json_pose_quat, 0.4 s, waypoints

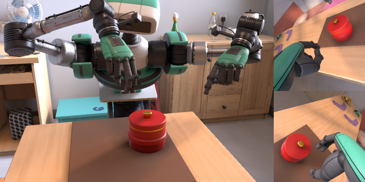R 582 -69 946, 1 -1 -100, 94 34 1, 55, tips 14 12 124, 24 82 125, 6 82 125, -10 41 63, -22 40 57. L 572 224 910, 9 -10 -99, -64 76 -14, 0, tips 33 -78 95, 29 -110 121, 5 -40 64, -10 -37 59, -22 -37 54. Base. Camera 1281 -131 1194, -92 13 -36, 14 99 0
{"right": {"position": [0.582, -0.069, 0.946], "rotation": [0.005, 0.575, 0.818, 0.000], "gripper": 0.055, "thumb": [0.014, 0.012, 0.124], "index": [0.024, 0.082, 0.125], "middle": [0.006, 0.082, 0.125], "ring": [-0.010, 0.041, 0.063], "little": [-0.022, 0.040, 0.057]}, "left": {"position": [0.572, 0.224, 0.910], "rotation": [0.025, -0.343, 0.937, -0.063], "gripper": 0.000, "thumb": [0.033, -0.078, 0.095], "index": [0.029, -0.110, 0.121], "middle": [0.005, -0.040, 0.064], "ring": [-0.010, -0.037, 0.059], "little": [-0.022, -0.037, 0.054]}, "base": [0.000, 0.000, 0.000]}

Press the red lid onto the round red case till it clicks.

{"right": {"position": [0.570, -0.094, 0.955], "rotation": [0.003, 0.574, 0.819, -0.003], "thumb": [0.015, 0.011, 0.124], "index": [0.024, 0.082, 0.126], "ring": [-0.010, 0.041, 0.066], "little": [-0.021, 0.040, 0.059]}, "left": {"position": [0.572, 0.224, 0.911], "index": [0.028, -0.109, 0.122]}}
